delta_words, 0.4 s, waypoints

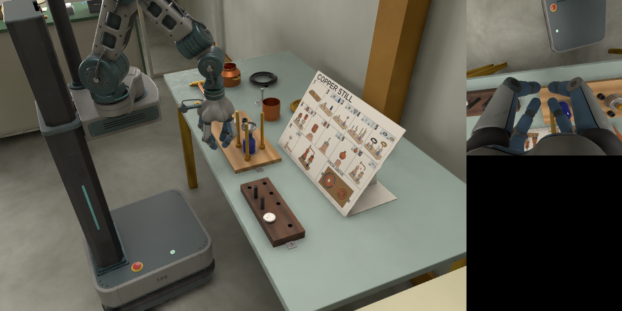R -76 683 989, 0 100 1, 53 0 85, 27, tips 0 -23 158, 23 0 158, 0 23 157, -23 0 157. Base. Camera 1534, -3 60 80, 100 4 0

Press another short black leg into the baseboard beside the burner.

R right 94 down 8 near 133 ccw 2 open 1t500500500i500500500m500501500r500500500
